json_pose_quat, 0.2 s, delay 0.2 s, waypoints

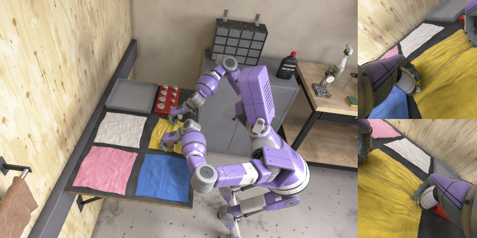R 529 -189 916, 1 0 -100, 100 -7 1, 0, tips 15 53 118, 23 55 124, 4 58 124, -12 55 122. L 544 1 917, 0 0 -100, -100 8 0, 12, tips 15 -32 124, 21 -59 125, 4 -59 125, -12 -60 122. Base. Camera 508 897 1980, 0 -73 -69, -99 -9 9
{"right": {"position": [0.529, -0.189, 0.916], "rotation": [0.002, 0.732, 0.681, 0.003], "gripper": 0.000, "thumb": [0.015, 0.053, 0.118], "index": [0.023, 0.055, 0.124], "middle": [0.004, 0.058, 0.124], "ring": [-0.012, 0.055, 0.122]}, "left": {"position": [0.544, 0.001, 0.917], "rotation": [0.001, -0.679, 0.734, -0.003], "gripper": 0.012, "thumb": [0.015, -0.032, 0.124], "index": [0.021, -0.059, 0.125], "middle": [0.004, -0.059, 0.125], "ring": [-0.012, -0.060, 0.122]}, "base": [0.000, 0.000, 0.000]}

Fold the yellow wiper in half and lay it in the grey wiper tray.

{"right": {"position": [0.530, -0.189, 0.923], "rotation": [0.002, 0.733, 0.680, 0.003], "thumb": [0.019, 0.068, 0.109], "index": [0.020, 0.037, 0.116], "middle": [0.004, 0.051, 0.121], "ring": [-0.012, 0.053, 0.122]}, "left": {"position": [0.543, 0.001, 0.926], "rotation": [-0.003, -0.680, 0.733, 0.000], "gripper": 0.040, "thumb": [0.015, -0.016, 0.124], "index": [0.021, -0.077, 0.125], "middle": [0.004, -0.074, 0.125], "ring": [-0.012, -0.074, 0.122]}}
